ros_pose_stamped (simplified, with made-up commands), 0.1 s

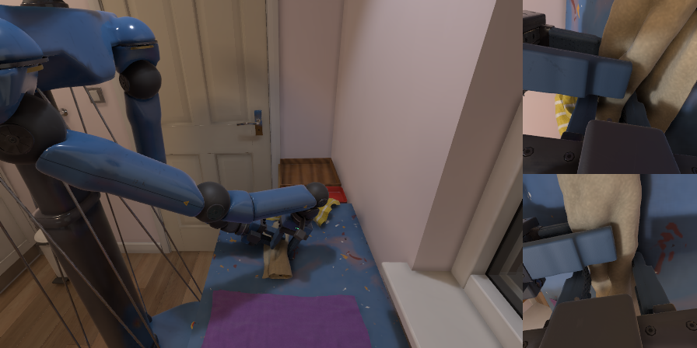R 490 58 857, -47 -4 -88, 88 7 -47, 48. L 483 96 852, 86 7 -50, -50 -4 -87, 29. Base. Camera 494 -612 1504, -7 87 -48, 100 6 -5
right_pose: {position: {x: 0.4903, y: 0.0577, z: 0.8567}, orientation: {x: -0.660, y: -0.712, z: 0.177, w: 0.163}}
right_gripper: {position: 0.0479}
left_pose: {position: {x: 0.4829, y: 0.0958, z: 0.8525}, orientation: {x: -0.637, y: 0.586, z: -0.340, w: 0.367}}
left_gripper: {position: 0.0285}
base: {forward: 0.0000, left: 0.0000, turn_left: 0.000}

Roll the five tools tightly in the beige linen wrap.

right_pose: {position: {x: 0.4901, y: 0.0577, z: 0.8564}, orientation: {x: -0.660, y: -0.711, z: 0.177, w: 0.164}}
right_gripper: {position: 0.0477}
left_pose: {position: {x: 0.4821, y: 0.1069, z: 0.8521}, orientation: {x: -0.637, y: 0.586, z: -0.341, w: 0.367}}
left_gripper: {position: 0.0315}
